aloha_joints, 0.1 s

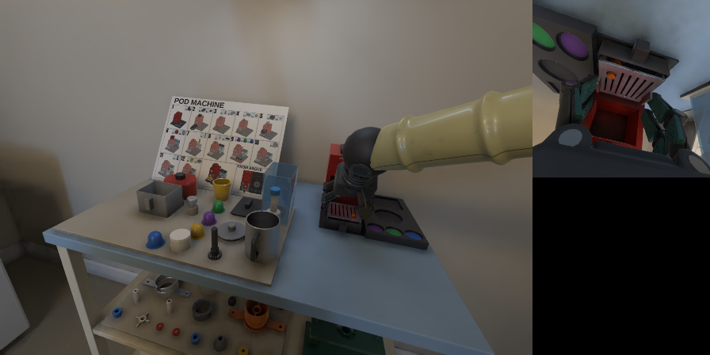R joints 118 52 45 107 -124 -44 75, 866 -333 62, 66 -2 -75, 3 100 0, 81. Torso joints 549. Camera 279 -238 341, 91 18 -38, 22 -97 7
[2.062, 0.908, 0.790, 1.867, -2.159, -0.763, 1.305, 0.72, 0.549]

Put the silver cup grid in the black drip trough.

[2.056, 0.906, 0.790, 1.865, -2.168, -0.760, 1.313, 0.63, 0.549]
